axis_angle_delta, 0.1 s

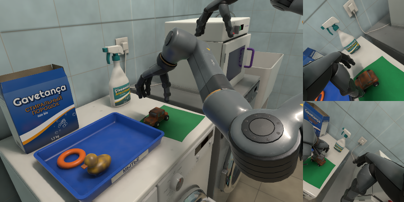R 501 36 313, 0 0 -100, 100 0 0, 96, tips 17 -13 122, 29 106 124, 6 107 125, -18 107 121. L 616 231 114, -1 0 -100, -100 -1 1, 76, tips 17 0 124, 28 -93 125, 6 -93 124, -17 -93 121. Camera 212 734 396, 59 -69 -43, -77 -63 -4

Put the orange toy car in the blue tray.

right position: 0.0 -0.1 0.0
left position: 0.1 -0.1 -1.6; rotation: -0.08 -0.29 -0.95 0.8; gripper: 7.6; thumb: 0.0 -0.1 0.0; index: 0.0 0.0 0.0; middle: 0.0 0.0 0.0; ring: 0.0 0.0 0.0
